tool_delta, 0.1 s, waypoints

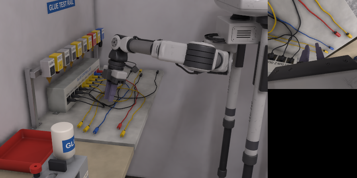R -104 492 1192, -24 96 -16, 57 0 -82, 21. Base. Camera 573, 0 36 93, 100 1 0

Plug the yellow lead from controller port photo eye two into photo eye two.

R480645529477494433500 B500500500
